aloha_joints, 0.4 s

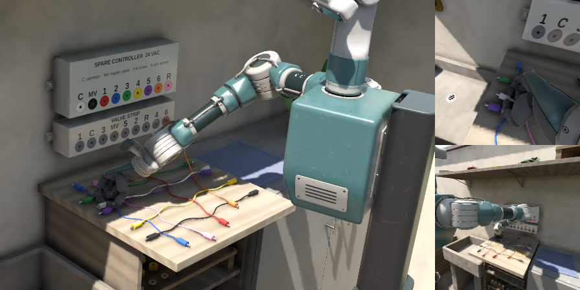R joints 84 36 -119 89 36 -33 120, 630 -67 -1, 7 47 -88, 95 -29 -8, 2, tips 18 35 106, 19 58 107, 6 45 63, -10 42 56, -22 41 51. Torso joints 728. Base. Camera -290 1286 864, 39 -84 -38, -89 -45 9
[1.465, 0.623, -2.077, 1.551, 0.627, -0.575, 2.087, 0.02, 0.018, 0.035, 0.106, 0.019, 0.058, 0.107, 0.006, 0.045, 0.063, -0.010, 0.042, 0.056, -0.022, 0.041, 0.051, 0.728, 0.000, 0.000, 0.000]

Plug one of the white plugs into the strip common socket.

[1.423, 0.635, -2.049, 1.573, 0.458, -0.620, 2.182, 0.07, 0.018, 0.032, 0.106, 0.018, 0.062, 0.107, 0.006, 0.045, 0.063, -0.010, 0.041, 0.057, -0.021, 0.041, 0.052, 0.728, 0.000, 0.000, 0.000]
